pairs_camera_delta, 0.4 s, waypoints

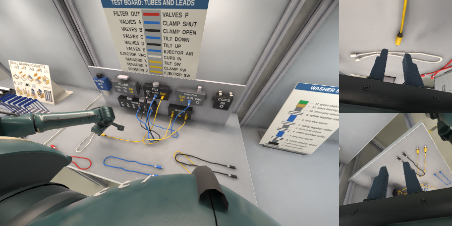R 482 198 239, -28 46 84, -69 52 -51, 28. L -389 98 650, -53 43 73, -35 67 -65, 28. Base. Head 15 45. Camera 590, 0 -71 -71

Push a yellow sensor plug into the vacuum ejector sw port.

R: position x=+0 y=+0 z=+0 | L: position x=+1 y=+7 z=+8 rotation rx=+0.2 ry=-0.2 rz=+0.1
